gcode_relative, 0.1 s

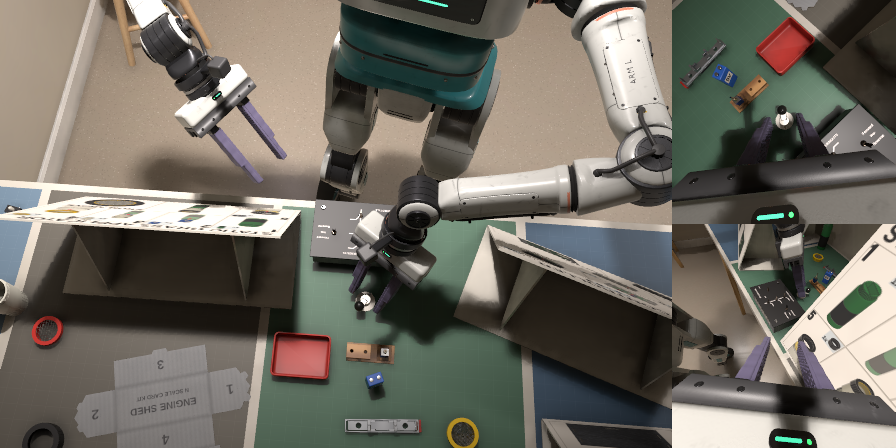R 378 -179 125, 26 64 -72, 93 -38 0, 50. L 524 56 32, 35 -14 -93, -38 -92 0, 45. Base. Camera 785 84 1023, -35 -12 -93, -31 95 0

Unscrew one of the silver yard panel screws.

T2 G91 G1 X-2.9 Y1.1 Z10.5 A2.6 B-0.2 C-6.6 S19.9
